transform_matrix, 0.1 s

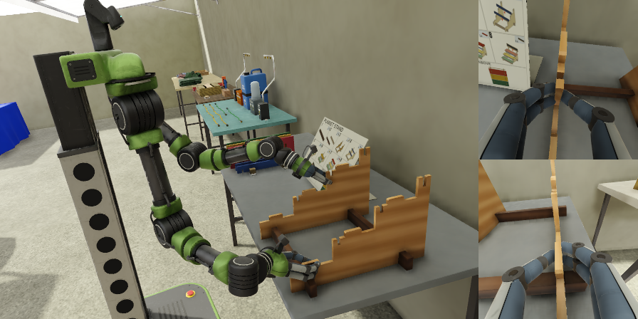R 428 -576 73, 92 -13 -37, -14 -99 0, 3, tips 0 -9 144, 12 11 146, -12 10 146. L 658 -329 176, 78 -9 -62, -13 -99 -1, 3, tips 0 9 144, 12 -10 146, -12 -10 146. Base. Camera 27 -1239 692, 31 89 -35, 92 -36 -12
right matrix: 0.371 -0.135 0.919 0.428 -0.049 -0.991 -0.126 -0.576 0.927 0.002 -0.374 0.073; gripper: 0.003; thumb: 0.000 -0.009 0.144; index: 0.012 0.011 0.146; middle: -0.012 0.010 0.146
left matrix: 0.617 -0.128 0.776 0.658 -0.086 -0.992 -0.095 -0.329 0.782 -0.008 -0.623 0.176; gripper: 0.003; thumb: 0.000 0.009 0.144; index: 0.012 -0.010 0.146; middle: -0.012 -0.010 0.146
base: 0.000 0.000 0.000

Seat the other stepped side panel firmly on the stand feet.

right matrix: 0.370 -0.133 0.919 0.427 -0.049 -0.991 -0.124 -0.576 0.928 0.001 -0.373 0.073; gripper: 0.000; thumb: 0.000 0.016 0.127; index: 0.012 -0.013 0.133; middle: -0.012 -0.013 0.134
left matrix: 0.622 -0.128 0.772 0.658 -0.081 -0.992 -0.099 -0.328 0.779 -0.001 -0.628 0.176; gripper: 0.000; thumb: 0.000 -0.016 0.130; index: 0.012 0.014 0.133; middle: -0.012 0.014 0.133
